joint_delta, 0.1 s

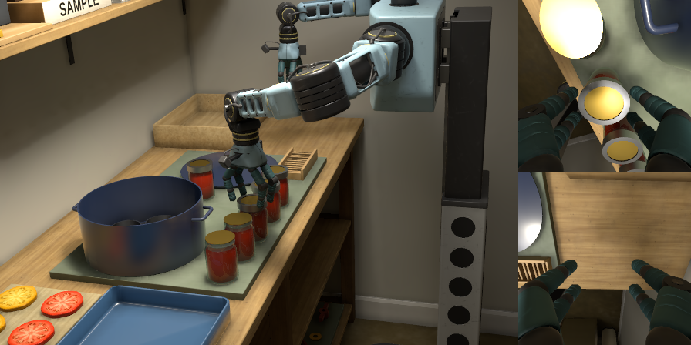R joints 92 77 -94 100 -90 88 -69, 453 -402 205, 0 0 -100, 3 -100 0, 67, tips 19 -42 131, 19 41 131, -19 41 131, -19 -41 131. L joints 95 81 -113 126 80 -75 -154, 360 308 126, -1 -1 -100, 94 -35 -1, 63, tips 21 39 130, 19 -41 131, -19 -40 131, -19 38 131. Torso joints 800. Base. Camera -148 1719 777, 30 -88 -37, -95 -30 -6

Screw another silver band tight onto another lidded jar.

R470475493371498462262501t500500500i500501500m500501500r500499500 L538510548474559436602501t499501501i500501499m500499500r500501500 B500500500
